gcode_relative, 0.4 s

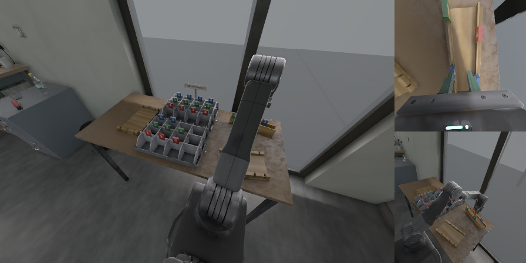R 704 -134 128, 0 0 -100, 99 -17 0, 31. Base. Head 19 46. Camera -91 26 691, 66 23 -72, 33 -95 0

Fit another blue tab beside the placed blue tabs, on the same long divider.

G91 G1 X39.7 Y-63.7 Z-16.5 A0.1 B0.0 C-1.7 S31.0
